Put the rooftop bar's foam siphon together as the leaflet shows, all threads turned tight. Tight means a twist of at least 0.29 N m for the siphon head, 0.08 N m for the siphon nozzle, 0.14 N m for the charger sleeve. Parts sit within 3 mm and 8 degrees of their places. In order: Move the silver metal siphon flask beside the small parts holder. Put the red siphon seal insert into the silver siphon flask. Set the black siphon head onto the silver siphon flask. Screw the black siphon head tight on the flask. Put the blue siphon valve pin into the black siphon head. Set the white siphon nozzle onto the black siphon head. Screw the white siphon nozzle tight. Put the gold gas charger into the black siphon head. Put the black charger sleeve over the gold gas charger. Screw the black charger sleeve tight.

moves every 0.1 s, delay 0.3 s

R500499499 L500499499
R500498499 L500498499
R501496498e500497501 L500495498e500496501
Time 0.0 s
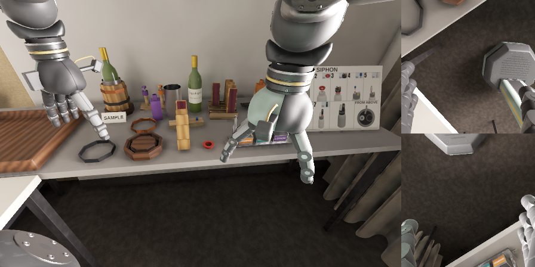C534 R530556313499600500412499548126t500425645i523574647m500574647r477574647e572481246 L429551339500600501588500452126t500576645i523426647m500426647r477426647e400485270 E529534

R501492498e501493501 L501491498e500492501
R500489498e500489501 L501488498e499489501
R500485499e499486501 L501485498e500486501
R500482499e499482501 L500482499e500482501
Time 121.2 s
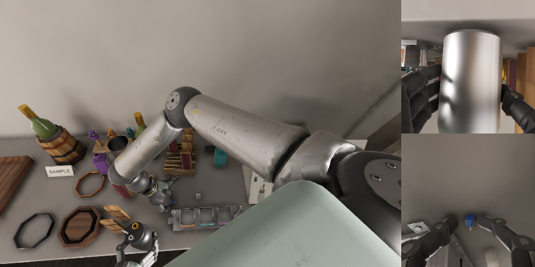C549 R466688315533595499512497599023t500478645i523602629m500519647r477603629e493567330 L449674279512540591401499514067t500545645i523461647m500461646r477463646e399608163 E470550

Rt500502500i500501500m500498500r500500501
Rt500501500m500499500
Rt500503499i500498501m500496499r500499501
Rt500501500i500499500m500499500r500500499
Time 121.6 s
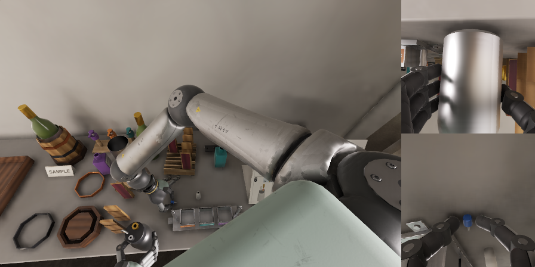C549 R466688316532595498513498599016t500481644i523602629m500515646r477602630e494567331 L449674279512540591401499514067t500545645i523461647m500461646r477463646e399608163 E470550

Rt500501500m500498500r500501499
Rt500504499i500502498m500495498r500499500
Rt500499500i500504496m500501500r500502498
Rt500501501i500502498m500502501r500504496
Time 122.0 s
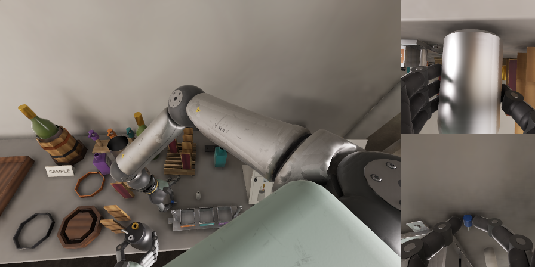C549 R466688316532595498513498599014t500482644i523598633m500514646r477600631e494567331 L449674279512540591401499514067t500545645i523461647m500461646r477463646e399608163 E470550

Rt500500501r500503498
Ri500505496
Rr500504496
R502500500r500503498
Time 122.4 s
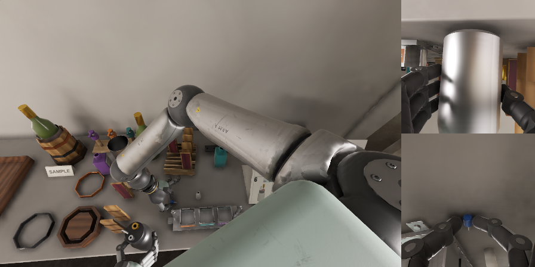C549 R466688316532595498513498599013t500483645i523597634m500514646r477599632e494567331 L449674279512540591401499514067t500545645i523461647m500461646r477463646e399608163 E470550

hold
R502501500i500502498
hold
hold
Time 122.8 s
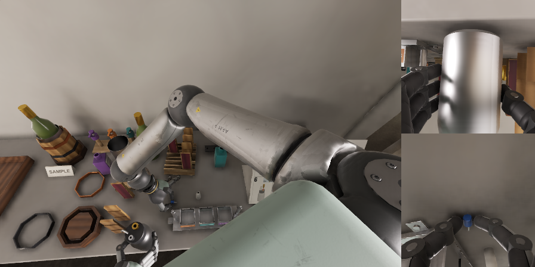C549 R467688316532595498513498599013t500484645i523601630m500515647r477603629e494567331 L449674279512540591401499514067t500545645i523461647m500461646r477463646e399608163 E470550

Ri500502498
Ri500503497
Rt500499500
R502501499500500500500
hold
Rt500501500i500502498m500498500
Rm500498499
R501500500t500503499i500501499m500493498r500499500
Rt500506498i500497502m500490496r500496504
Ri500494505r500493506
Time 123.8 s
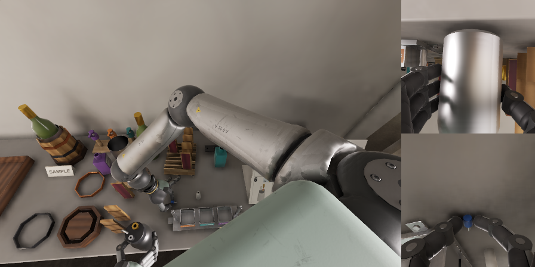C549 R467688316532595497513498599012t500484645i523600631m500514647r477602630e494568331 L449674279512540591401499514067t500545645i523461647m500461646r477463646e399608163 E470550

Rt500504499i500494504m500496499r500494505
R502500499m500497499
hold
Ri500496503
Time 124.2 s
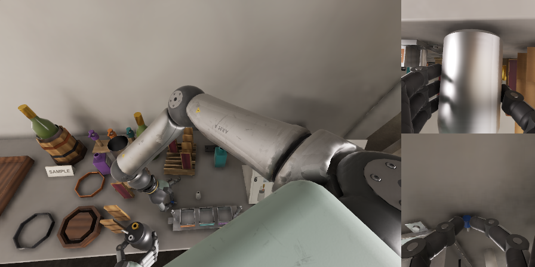C549 R467688316533595497512498599005t500486644i523594637m500509645r477595635e494568331 L449674279512540591401499514067t500545645i523461647m500461646r477463646e399608163 E470550

Ri500493504m500495498
R502501500
Ri500497502
Ri500498501
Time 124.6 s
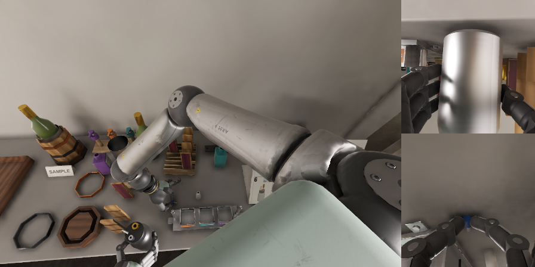C549 R467688316532595498513498599005t500487644i523590639m500510645r477593637e494568331 L449674279512540591401499514067t500545645i523461647m500461646r477463646e399608163 E470550

R501500500t500504499
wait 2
R501498500
R502496500
R502493500
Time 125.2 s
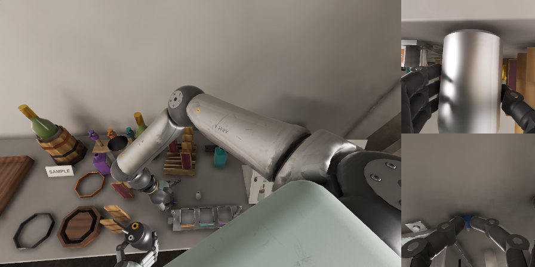C549 R467688316533595497512498599005t500487644i523584642m500510645r477593637e494568331 L449674279512540591401499514067t500545645i523461647m500461646r477463646e399608163 E470550

R501491499i500501500m500496499
R501489500t500502499m500497499
R501486500t500503499i500498501m500496499r500499501
R501485499t500498502i500517488m500505503r500509493
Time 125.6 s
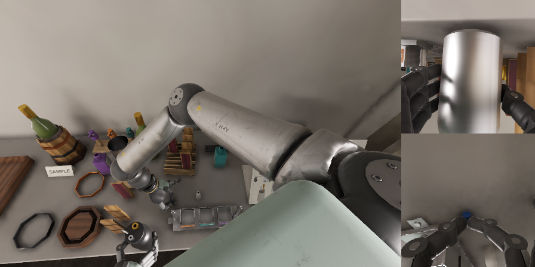C549 R467686316532595498512498599000t500490643i523585642m500506644r477593637e495566332 L449674279512540591401499514067t500545645i523461647m500461646r477463646e399608163 E470550

R501490499
hold
Rr500505496
R502499500500500503500t500498500i500502498m500503500
